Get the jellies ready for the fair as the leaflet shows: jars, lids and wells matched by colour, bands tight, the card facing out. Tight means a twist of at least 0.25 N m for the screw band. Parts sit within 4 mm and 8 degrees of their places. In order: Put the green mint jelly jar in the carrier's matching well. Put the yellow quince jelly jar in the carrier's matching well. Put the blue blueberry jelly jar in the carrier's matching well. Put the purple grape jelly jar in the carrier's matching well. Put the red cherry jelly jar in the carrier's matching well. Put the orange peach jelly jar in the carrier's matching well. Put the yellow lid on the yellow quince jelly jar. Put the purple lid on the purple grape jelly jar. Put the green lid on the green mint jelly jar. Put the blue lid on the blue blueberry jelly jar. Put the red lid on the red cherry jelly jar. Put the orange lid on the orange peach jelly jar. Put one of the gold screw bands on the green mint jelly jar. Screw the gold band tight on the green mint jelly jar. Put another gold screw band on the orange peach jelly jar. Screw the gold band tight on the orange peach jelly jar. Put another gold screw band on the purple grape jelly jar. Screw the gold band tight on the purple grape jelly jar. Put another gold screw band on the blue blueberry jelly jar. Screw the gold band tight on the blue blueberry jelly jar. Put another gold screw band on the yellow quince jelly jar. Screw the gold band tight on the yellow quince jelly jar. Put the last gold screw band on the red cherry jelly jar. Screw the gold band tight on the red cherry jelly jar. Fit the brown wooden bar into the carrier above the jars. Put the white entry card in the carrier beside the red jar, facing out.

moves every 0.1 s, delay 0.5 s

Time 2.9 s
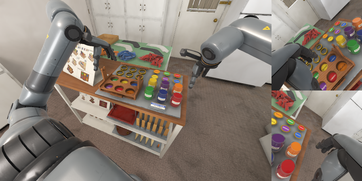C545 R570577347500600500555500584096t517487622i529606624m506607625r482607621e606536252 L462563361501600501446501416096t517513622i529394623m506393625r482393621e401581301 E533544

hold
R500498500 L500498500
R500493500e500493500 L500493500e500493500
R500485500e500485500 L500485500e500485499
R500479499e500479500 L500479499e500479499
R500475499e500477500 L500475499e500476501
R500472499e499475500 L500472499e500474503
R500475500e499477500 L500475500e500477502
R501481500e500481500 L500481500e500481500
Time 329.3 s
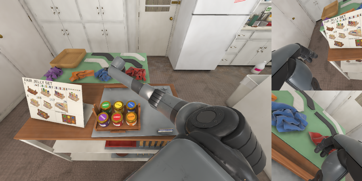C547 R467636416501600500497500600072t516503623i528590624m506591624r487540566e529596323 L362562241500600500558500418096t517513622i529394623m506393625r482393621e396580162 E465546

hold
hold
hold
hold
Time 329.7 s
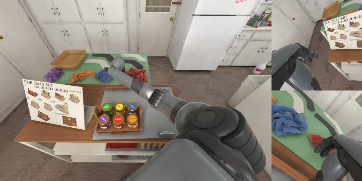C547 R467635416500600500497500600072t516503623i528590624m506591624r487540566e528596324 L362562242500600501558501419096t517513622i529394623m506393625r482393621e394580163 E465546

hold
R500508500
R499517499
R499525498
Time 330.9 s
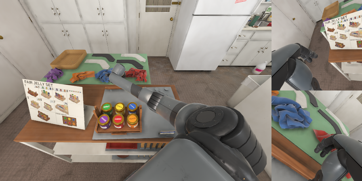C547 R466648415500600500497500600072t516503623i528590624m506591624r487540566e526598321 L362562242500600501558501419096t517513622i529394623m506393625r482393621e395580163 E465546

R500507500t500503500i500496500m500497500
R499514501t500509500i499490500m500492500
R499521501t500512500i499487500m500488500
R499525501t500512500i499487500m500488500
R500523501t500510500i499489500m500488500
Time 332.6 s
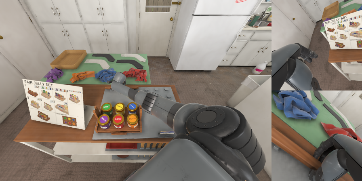C547 R466663416500600500497500600024t517527623i525567624m506568624r487540566e520598320 L362562242500600501558501419096t517513622i529394623m506393625r482393621e395580163 E465546

Rt502521493i499490496m500491495r500500497
Rt503529489i499487495m500488494
R500499500t503527490r500500497
R500496500i499487496m500488495r500500497
R500487500r500500497
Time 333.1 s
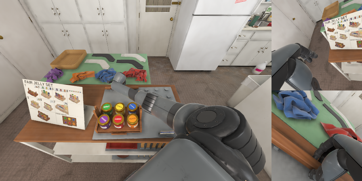C547 R466663416500600500497500600020t517527624i525564625m506564625r487540567e520598320 L362562242500600501558501419096t517513622i529394623m506393625r482393621e395580163 E465546

R499476499r500500497
R497462497504500500500
R494452493508500500500r500501497
R489448488510500501500e520507499
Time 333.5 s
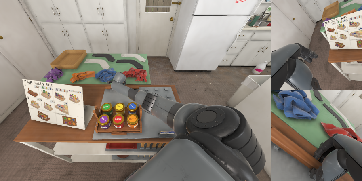C547 R466664416500600500497500600016t517530623i525563624m506563624r487540564e520598320 L362562241500600501558501419096t517513622i529394623m506393625r482393621e395580163 E465546

R483449482511499501500
R476456476512499500500r500501498
R470465470512500500500
R465475466512500500500
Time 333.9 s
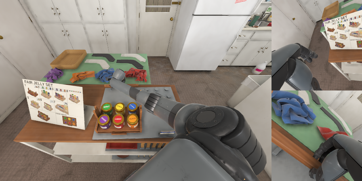C547 R465654415500600502497498600016t517530623i525563624m506563624r487540560e525599320 L362562241500600501558501419096t517513622i529394623m506393625r482393621e395580163 E465546

R464483465511500500500
R469491470509500500500
R478496479506500500500
R489499489
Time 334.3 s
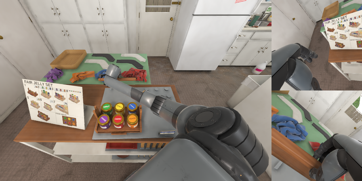C547 R458632408499598519496481598016t517530623i525563624m506563624r487542558e530602319 L362562242500600501558501419096t517513622i529394623m506393625r482393621e394580163 E465546

R496500496501499500500
hold
hold
hold
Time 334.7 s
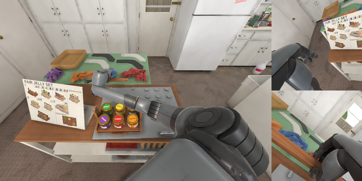C547 R444624395499594535497465594016t517530623i525563624m506563624r487542556e526605315 L362562242500600501558501419096t517513622i529394623m506393625r482393621e395580163 E465546

hold
B497500500
B489500500
B477500500
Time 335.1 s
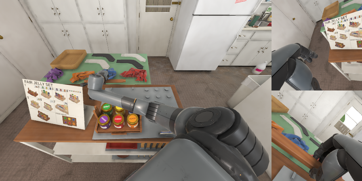C547 R441624392499593538496462593016t517530623i525563624m506563624r487542556e524606313 L362562241500600501558501419096t517513622i529394623m506393625r482393621e395580163 E465546

B464500500
B454500500
B446500500
B440500499
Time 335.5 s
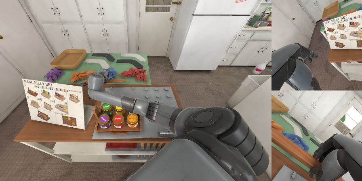C547 R442624391499593537496463593016t517530623i525563624m506563624r486542556e525606313 L362562241500600501558501419096t517513622i529394623m506393625r482393621e395580163 E465546

B437500499
B437500499
R501499500 B438500500
B442500500
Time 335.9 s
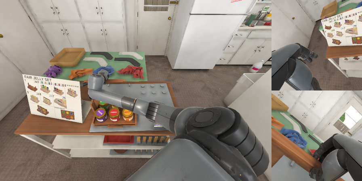C547 R441624392499593537496462593016t517530623i525563624m506563624r486542556e523606316 L362562241500600501558501419096t517513622i529394623m506393625r482393621e393580165 E465546

B449500499
B458500499
B469500500
B481500500
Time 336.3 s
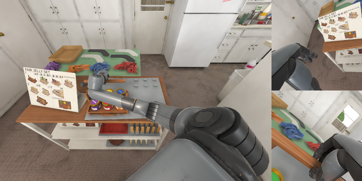C547 R441624392499593538496462593016t517530623i525563624m506563624r487542556e522606316 L362562242500600501558501419096t517513622i529394623m506393625r482393621e393580166 E465546

hold
hold
R498502502 B500500500
R495502502502500500500
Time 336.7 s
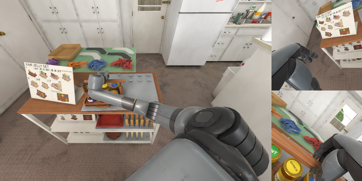C547 R441623392498593538496462592016t517530623i525563624m506563624r486542556e523606316 L361562242499600501558501419096t517513622i529394623m506393625r482393621e393580165 E465546

R492502500504500500500
R489503501504500500500
R487506503504500500500
R486507504505500500500
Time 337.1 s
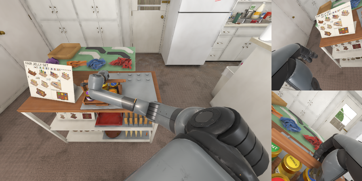C547 R442624392499593538496462593016t517530623i525563624m506563624r487542556e525606313 L362562241500600501558501419096t517513622i529394623m506393625r482393621e395580163 E465546

R487506503505500500500
R489504502505499501500
R490503502504499501500
R494506501502500500500
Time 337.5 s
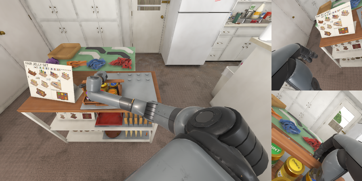C547 R437625393499591542496458591016t517530623i525563624m506563624r486542556e522605314 L362562242500600501558501419096t517513622i529394623m506393625r482393621e394580163 E465546

R498509500
hold
R500505500
hold
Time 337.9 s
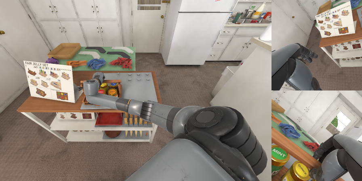C547 R432628394498587549496451587016t517530623i525563624m506563624r487542556e518604313 L362562242500600501558501419096t517513622i529394623m506393625r482393621e395580163 E465546

hold
hold
R500505499
R500505498
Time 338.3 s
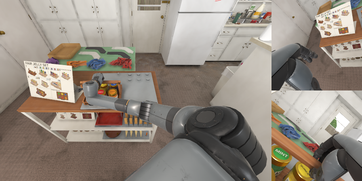C547 R431629395498587550496450587016t517530623i525563624m506563624r487542556e516603313 L362562242500600501558501419096t517513622i529394623m506393625r482393621e395580163 E465546

R499505497
R498505498
R497504498499500500500
R496503499497500500500
R495503500494500500500
R495503500491500500500
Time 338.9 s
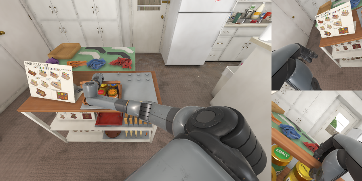C547 R431630394498587550496450586016t517530623i525563624m506563624r486542556e516603313 L362562242500600501558501419096t517513622i529394623m506393625r482393621e395580163 E465546

R496503501487499499500
R496504501484499499500 L498501500
R497505501483499499500
R498507500482500499500
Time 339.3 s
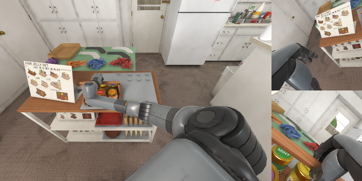C547 R430630393498587549496451587016t516530623i525563624m506563624r486542556e514603312 L361562242500600501558501419096t517513622i529394623m506393625r482393621e394580163 E465546

R499508500482500499500
R499506500483499500500t504524491i499484494r500501500
R500506500486499500500 L499500500
R500505499489500500500
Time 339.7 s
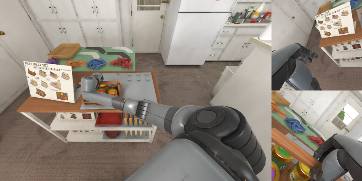C547 R429630394499594534496466594016t516530623i525563624m506563624r486542556e511601313 L361562241499600501558501419096t517513622i529394623m506393625r482393621e394580163 E465546

R500506498
R499508497
R499507498 L500500500
hold
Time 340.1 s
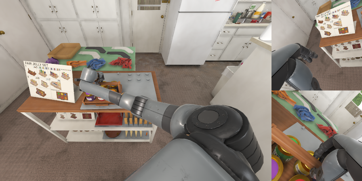C547 R430632393500600510496490599016t516532622i525564625m506564625r486542556e507596314 L362562241500600501558501419096t517513622i529394623m506393625r482393621e395580163 E465546

hold
hold
R499501501500500500500
hold
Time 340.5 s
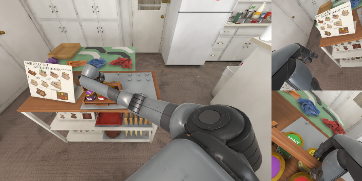C547 R430634394500600501496499600016t517531622i525564624m506564625r486543556e504594315 L362562241500600501558501419096t517513622i529394623m506393625r482393621e395580163 E465546

R500501500
hold
R500500500
hold
hold
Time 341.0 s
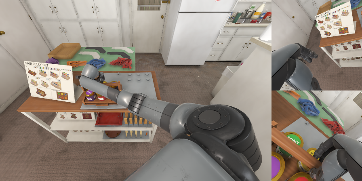C547 R430634394500600501496499600016t517531623i525563624m506563624r486543556e504593315 L362562242500600501558501419096t517513622i529394623m506393625r482393621e394580163 E465546

hold
hold
R500502500t502513497i499492498m500493498
R500505498499500500500t500501500i500499500m500499500
R500506497498500500500t500499500i500501500m500501500
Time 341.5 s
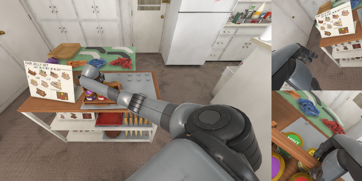C547 R430634394500600501496499600016t517531623i525563624m506563624r486543556e504593315 L362562242500600501558501419096t517513622i529394623m506393625r482393621e395580163 E465546

R500507498t500499500i500502500m500502500
Rt500498500i500501500m500501500
Rt500497500i500502500m500502500
Rt500491500i501508499m500508499r500498504
Rt500489500i501511499m500511499r500497506
Ri501508500m500508500r500498507
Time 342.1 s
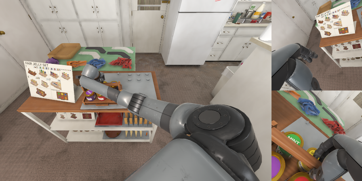C547 R430634394500600500496500600019t517530623i525565625m506565625r486543556e504593315 L362562242500600501558501419096t517513622i529394623m506393625r482393621e394580163 E465546

Rr500499506
hold
Rr500500502
Rr500500501
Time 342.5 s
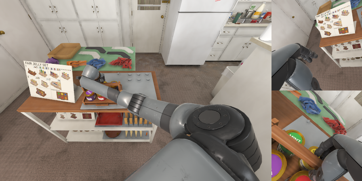C547 R430636393500600499496501600027t516526623i526569625m506569625r486542557e504594315 L362562242500600501558501419096t517513622i529394623m506393625r482393621e395580163 E465546

hold
R500498500
R500495500
R500489500
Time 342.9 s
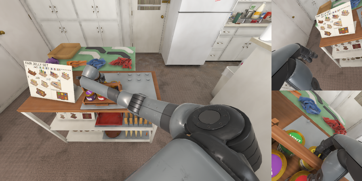C547 R430636393500600499496501600044t516517623i526577625m506577625r487540566e504594314 L362562242500600501558501419096t517513622i529394623m506393625r482393621e395580163 E465546

R501481500
R501476500e504493509
R500475500e505491511
R501481501
R500491501
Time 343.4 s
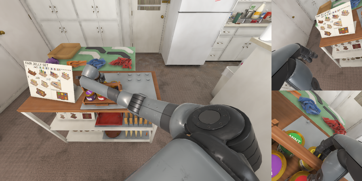C547 R430634393500600500496500600044t516517623i526577625m506577625r487540566e504593315 L362562242500600501558501419096t517513622i529394623m506393625r482393621e395580163 E465546

R500498500
hold
hold
Rt500499501i500501501m500499500
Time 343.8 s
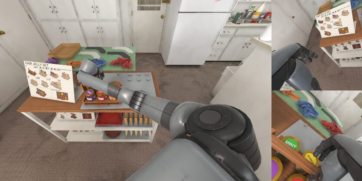C547 R430625393500600500496500600044t516517623i526577625m506577625r487540566e506591318 L362562242500600501558501419096t517513622i529394623m506393625r482393621e395580163 E465546

Rt500493502i501508502m500490495
Rt500482501i501516501m500475480
Rt501477499i502522499m500470461
Rt501478497i502519497m500481463
Rm500493474
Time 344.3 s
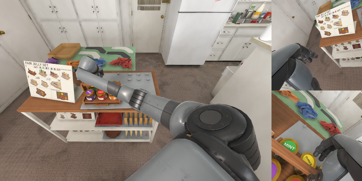C547 R430623393500600500496500600044t516517623i526577625m506577625r487540566e506590318 L362562242500600501558501419096t517513622i529394623m506393625r482393621e395580163 E465546

hold
Ri500502500m500499494
hold
hold
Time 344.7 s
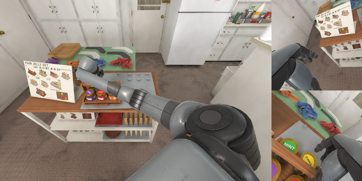C547 R430623393500600500496501600059t517497624i528598626m506547594r487540566e506590318 L362562242500600501558501419096t517513622i529394623m506393625r482393621e395580163 E465546

hold
R510499499502495498500
R523498497505490496500
R538498495507484494500
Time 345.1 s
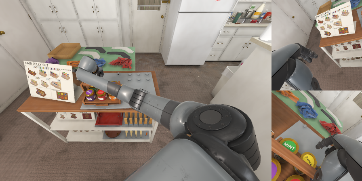C547 R430623393500600499496501600071t517487622i529606623m506544576r487540566e506590318 L362562242500600501558501419096t517513622i529394623m506393625r482393621e395580163 E465546

R548497494509480492500
R554496493510478491500
R554496492511477491500
R554498492510477491500
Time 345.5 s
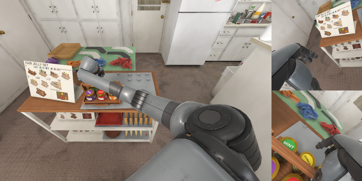C547 R434623393502600502491498600071t517487622i529605624m506544575r487540566e508592319 L362562242500600501558501419096t517513622i529394623m506393625r482393621e395580163 E465546

R554500491510477491500e572501489
R553504488510477491500
R552510484511477491500
R550518480511477490500
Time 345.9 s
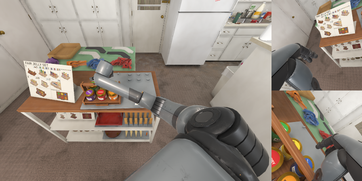C547 R454621391511598519461487591071t517487622i529605624m506544575r487540566e531603318 L362562241500600501558501419096t517513622i529394623m506393625r482393621e394580163 E465546

R545524477510477491500
R541528475510477491500
R539531474511477491500
R536535475511477491500
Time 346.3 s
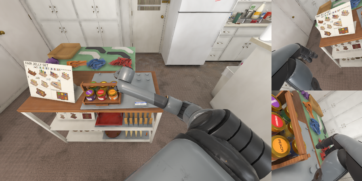C547 R477622387514591539430481569071t517487622i529605624m506544575r487540566e562605313 L362562241500600501558501419096t517513622i529394623m506393625r482393621e395580163 E465546

R531536478510479491500
R521533486507483493500
R511527493505487495500
R504516497
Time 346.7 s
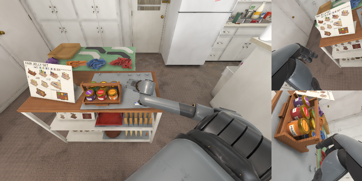C547 R496632377508581558409483537071t517487622i529605624m506544575r487540566e590597299 L362562242500600501558501419096t517513622i529394623m506393625r482393621e395580163 E465546

R501505499
R500500500500500500500
hold
R500501501t500502501i500496501
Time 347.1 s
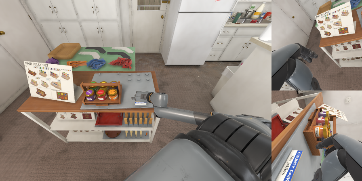C547 R507646370498572570401491507071t517487622i529605624m506544575r487540566e602590287 L361562242500600501558501419096t517513622i529394623m506393625r482393621e394580163 E465546

R501505502t500503501i500494502
R501511503t500508502i499490503m500500498r500500499
R500515503t500501500i500499500m500500501r500500501
R500517502t499500500i500503499m500500501r500500501
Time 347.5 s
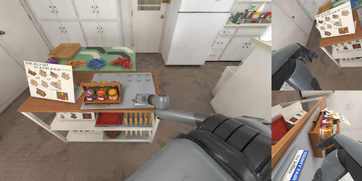C547 R508649369497570571400492503071t517487622i529605624m506544575r487540566e602591286 L362562242500600501558501419096t517513622i529394623m506393625r482393621e395580163 E465546

R501514500m500500501
R501510500
R500506500
hold
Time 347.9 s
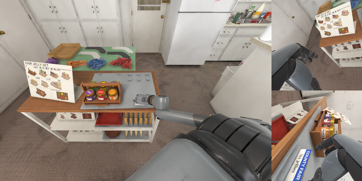C547 R508652370497570571400492503062t517493624i528598626m506544574r487540566e601592286 L362562242500600501558501419096t517513622i529394623m506393625r482393621e395580163 E465546

hold
hold
hold
hold
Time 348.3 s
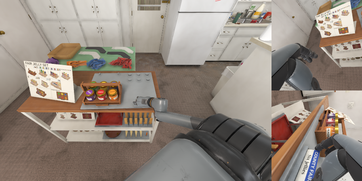C547 R508658371497570571400492503065t516491623i528600625m506544575r487540567e599596284 L362562242500600501558501419096t517513622i529394623m506393625r482393621e395580163 E465546

R501499500
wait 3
Rt501506501i500497500
Ri500497500
Rt500504500i500502499
Rt500504501i501500500m500500499r500500499
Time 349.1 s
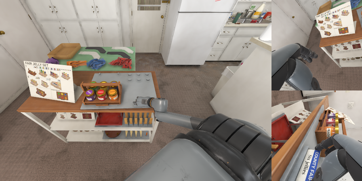C547 R508658370497570571400492503065t516491623i528600625m506544575r487540567e599596284 L362562242500600501558501419096t517513622i529394623m506393625r482393621e395580163 E465546

Rm500500497r500500497
R501500500500501499500i500499500
Rm500500497r500500497
R500500500500500500500m500500497r500500497
hold
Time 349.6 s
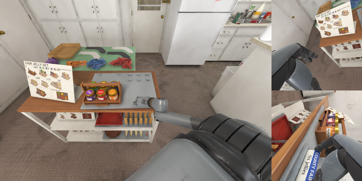C547 R508658370497570571400492503061t517493623i528598626m506544575r487540567e599596284 L362562242500600501558501419096t517513622i529394623m506393625r482393621e395580163 E465546

hold
R501489501m500500498r500501499
R497479501
R480480499
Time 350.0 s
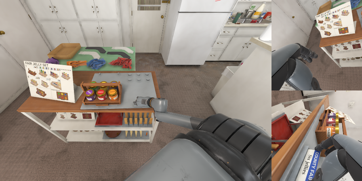C547 R508658370498570571400493504061t517494624i528598626m506544572r487540564e599596284 L362562242500600501558501419096t517513622i529394623m506393625r482393621e395580163 E465546

R461487498
R449494498
R444498498
R444499498
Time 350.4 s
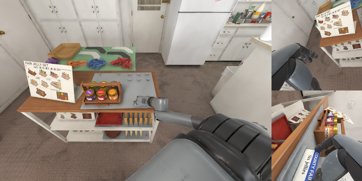C547 R508655371497570571400493503061t517494624i528597626m506544569r487541561e600595285 L362562242500600501558501419096t517513622i529394623m506393625r482393621e395580163 E465546

R445499498
R445499497
R444499497
R445499497
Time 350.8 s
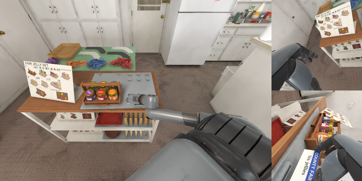C547 R491650370498570571400493504061t517493624i528597626m506544568r487541561e594598292 L362562242500600501558501419096t517513622i529394623m506393625r482393621e395580163 E465546

R444500497
R446500497
R448499498
R458499498
